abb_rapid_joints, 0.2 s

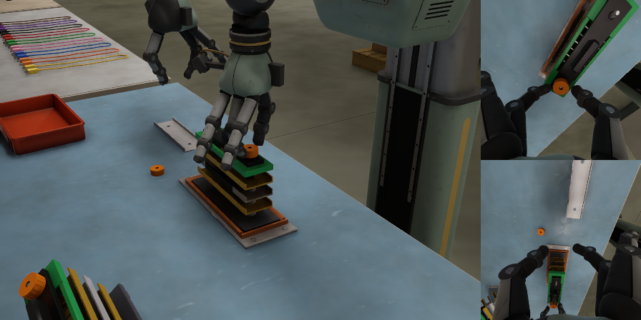R joints 121 37 -114 127 -71 17 -12, 426 -154 183, 1 1 -100, -99 -17 -1, 38, tips 0 -29 145, 23 96 135, 0 27 146, -23 103 129. L joints 125 27 -126 125 -57 14 -149, 427 129 146, 1 0 -100, -88 -47 -1, 33, tips 0 26 145, 23 -103 129, 0 -24 146, -23 -103 129. Torso joints 729. Base. Camera 813 776 488, -44 -78 -45, -87 50 -1
T_ROB_R: MoveAbsJ [121.3,36.6,-114.1,126.6,-70.9,16.8,-12.0], vmax, fine, tool0;
T_ROB_R: g_MoveTo 38.1;
T_ROB_R: Set_thumb [0.0,-28.8,144.7];
T_ROB_R: Set_index [23.0,95.8,135.0];
T_ROB_R: Set_middle [0.0,27.0,146.3];
T_ROB_R: Set_ring [-23.0,102.5,128.9];
T_ROB_L: MoveAbsJ [125.1,26.7,-126.4,125.3,-57.3,14.4,-149.1], vmax, fine, tool0;
T_ROB_L: g_MoveTo 32.6;
T_ROB_L: Set_thumb [0.0,26.2,145.0];
T_ROB_L: Set_index [23.0,-102.7,129.1];
T_ROB_L: Set_middle [0.0,-24.1,146.3];
T_ROB_L: Set_ring [-23.0,-102.7,128.9];
Set_torso [729.2];
Set_base [0.0,0.0,0.0];

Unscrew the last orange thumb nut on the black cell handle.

T_ROB_R: g_MoveTo 38.7;
T_ROB_R: Set_thumb [0.0,-29.0,144.7];
T_ROB_R: Set_index [23.0,99.7,131.4];
T_ROB_R: Set_middle [0.0,27.9,146.2];
T_ROB_R: Set_ring [-23.0,101.9,129.5];
T_ROB_L: MoveAbsJ [125.9,25.5,-128.2,125.5,-55.3,14.0,-170.1], vmax, fine, tool0;
T_ROB_L: g_MoveTo 32.2;
T_ROB_L: Set_thumb [0.0,25.9,145.0];
T_ROB_L: Set_index [23.0,-102.6,129.2];
T_ROB_L: Set_middle [0.0,-24.0,146.2];
T_ROB_L: Set_ring [-23.0,-102.8,128.6];
Set_base [-0.1,-0.2,0.0];
